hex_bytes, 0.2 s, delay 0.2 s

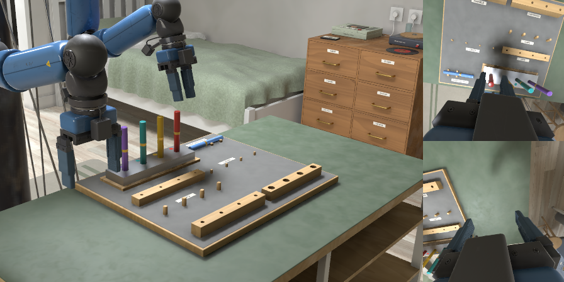R -213 459 1010, 0 100 0, -68 0 -73, 94. L -60 439 1466, 22 96 -20, -68 0 -74, 34. Base. Camera 1474, 1 36 93, 100 -3 0

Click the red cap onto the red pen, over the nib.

80080080080080080000083380682B8018357FEA38800800800
